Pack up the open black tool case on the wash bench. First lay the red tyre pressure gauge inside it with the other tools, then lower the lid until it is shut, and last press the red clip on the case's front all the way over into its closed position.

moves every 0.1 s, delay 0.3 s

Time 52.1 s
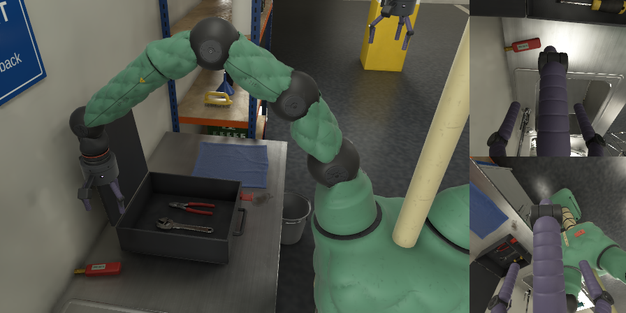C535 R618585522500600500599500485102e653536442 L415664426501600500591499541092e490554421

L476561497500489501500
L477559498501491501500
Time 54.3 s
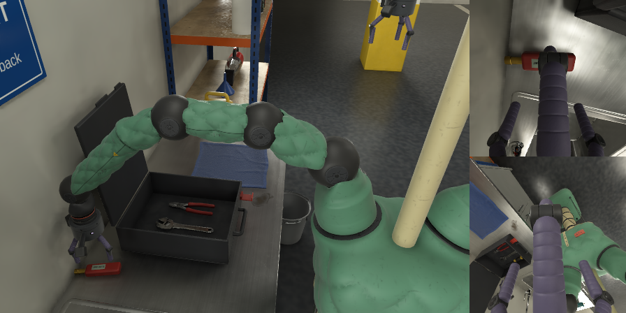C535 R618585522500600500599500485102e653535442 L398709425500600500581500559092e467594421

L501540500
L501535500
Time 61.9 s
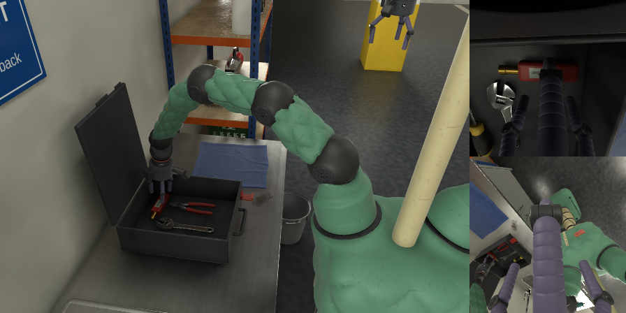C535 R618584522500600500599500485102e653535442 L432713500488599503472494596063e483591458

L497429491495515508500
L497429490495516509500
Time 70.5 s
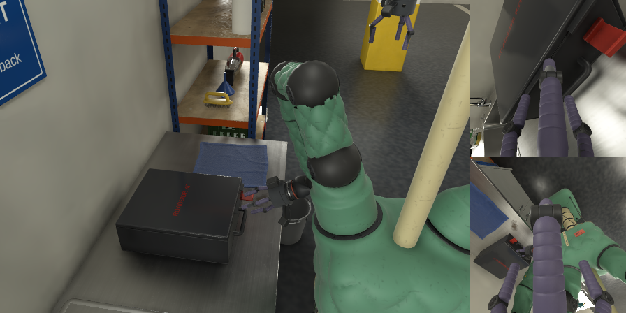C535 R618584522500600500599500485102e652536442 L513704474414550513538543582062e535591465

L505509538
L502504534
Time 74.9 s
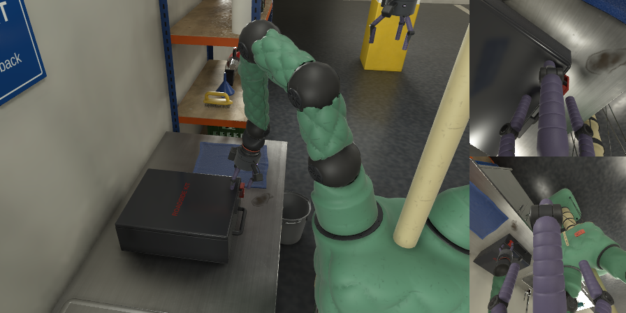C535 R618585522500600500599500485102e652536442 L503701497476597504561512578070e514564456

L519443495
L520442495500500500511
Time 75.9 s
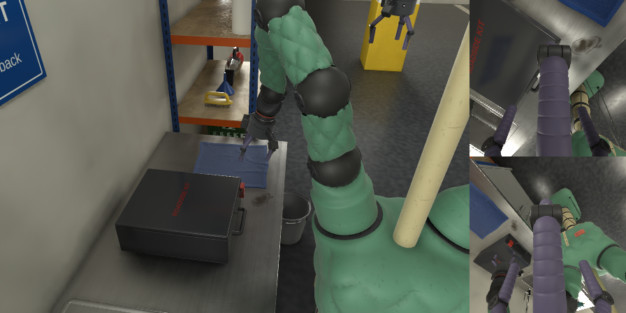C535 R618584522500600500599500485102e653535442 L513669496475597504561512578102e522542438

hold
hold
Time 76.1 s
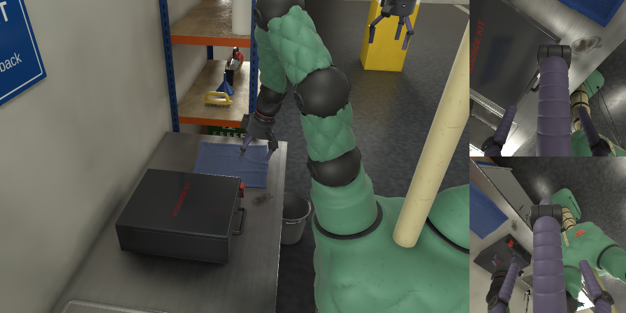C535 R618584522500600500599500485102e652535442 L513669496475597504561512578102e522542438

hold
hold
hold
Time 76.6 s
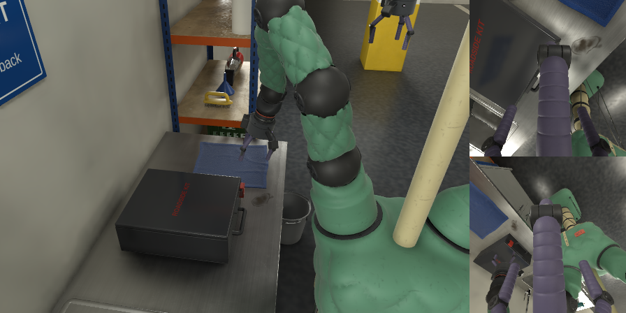C535 R618584522500600500599500485102e653535442 L513669496475597504561512578102e522542438

hold
hold
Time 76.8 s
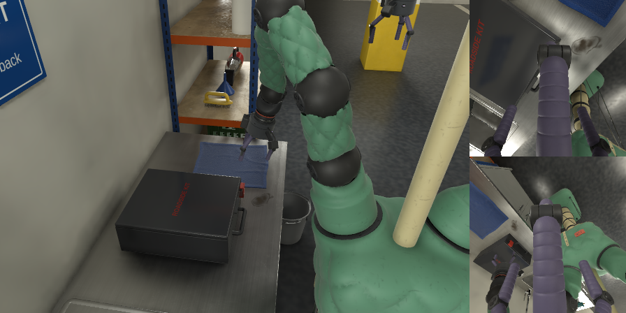C535 R618584522500600500599500485102e653535442 L513669496475597504561512578102e522542438

hold
hold
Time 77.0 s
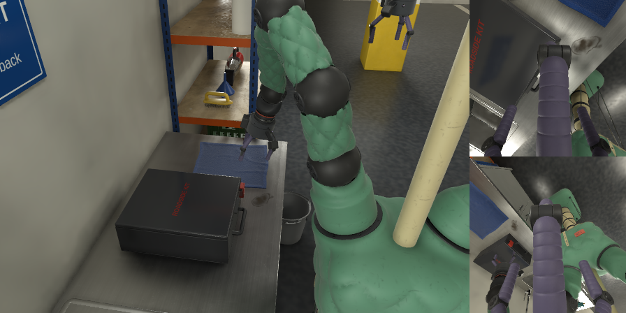C535 R618584522500600500599500485102e653535442 L513669496475597504561512578102e522542438

done
